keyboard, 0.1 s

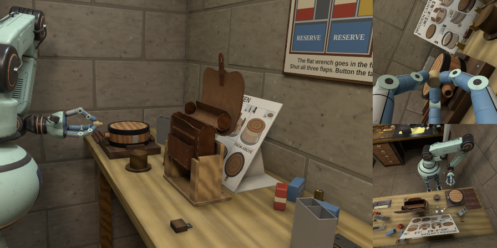R -315 272 1097, 97 0 25, -1 100 4, 16, tips 0 -18 145, 13 8 144, -13 8 144. Base. Camera 377, 1 23 97, 100 -4 0

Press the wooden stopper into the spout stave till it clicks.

> a8 f11 w6 k1 q3 x15
